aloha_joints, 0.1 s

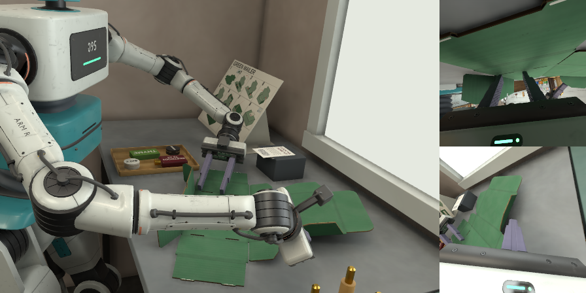R joints 56 37 -56 62 107 -54 -15, 654 -152 71, 36 73 -58, 41 -68 -61, 0. L joints 56 54 -84 80 143 -61 76, 430 137 20, -13 -88 -47, 99 -14 0, 52. Torso joints 356. Base. Camera 515 -913 536, -6 93 -35, 99 10 8
[0.971, 0.935, -1.458, 1.400, 2.499, -1.069, 1.326, 0.41, 0.976, 0.639, -0.970, 1.075, 1.875, -0.945, -0.264, 0.00, 0.356, 0.000, 0.000, 0.000]

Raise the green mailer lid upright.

[0.943, 0.914, -1.455, 1.361, 2.497, -1.071, 1.294, 0.41, 0.929, 0.579, -0.920, 1.017, 1.893, -0.879, -0.433, 0.00, 0.356, 0.000, 0.000, 0.000]
